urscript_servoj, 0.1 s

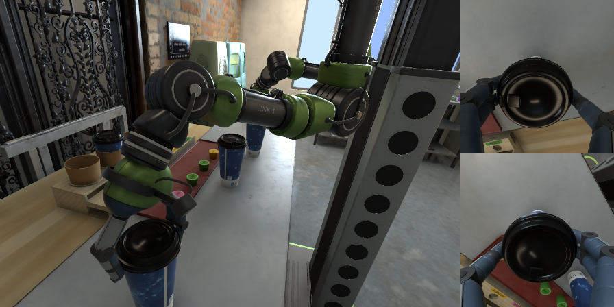R joints -32 -34 131 -37 -81 -111, 278 -174 147, 0 0 -100, -81 58 0, 83, tips 0 -50 145, 12 50 146, -12 51 146. L joints 46 -8 112 -16 -67 -155, 333 523 147, 0 0 -100, 35 94 0, 83, tips 0 49 145, 12 -51 146, -12 -51 146. Torso joints 709. Base. Camera 166 746 438, 20 -88 -43, -96 -26 7
servoj([-0.5610, -0.5967, 2.2791, -0.6498, -1.4142, -1.9425]) # right
rq_move(87) # right
set_thumb([0.000, -0.050, 0.145]) # right
set_index([0.012, 0.050, 0.146]) # right
set_middle([-0.012, 0.051, 0.146]) # right
servoj([0.8061, -0.1387, 1.9538, -0.2757, -1.1724, -2.7114]) # left
rq_move(87) # left
set_thumb([0.000, 0.049, 0.145]) # left
set_index([0.012, -0.051, 0.146]) # left
set_middle([-0.012, -0.051, 0.146]) # left
set_torso([0.709])
set_base([0.000, 0.000, 0.0000])

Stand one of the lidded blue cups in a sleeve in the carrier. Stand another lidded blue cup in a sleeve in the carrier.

servoj([-0.5603, -0.5969, 2.2825, -0.6475, -1.4164, -1.9453]) # right
rq_move(118) # right
set_thumb([0.000, -0.026, 0.143]) # right
set_index([0.012, 0.031, 0.146]) # right
set_middle([-0.012, 0.030, 0.145]) # right
servoj([0.8059, -0.1390, 1.9605, -0.2751, -1.1782, -2.7127]) # left
rq_move(116) # left
set_thumb([0.000, 0.027, 0.143]) # left
set_index([0.012, -0.032, 0.146]) # left
set_middle([-0.012, -0.032, 0.146]) # left
set_base([0.000, 0.000, -0.0001])
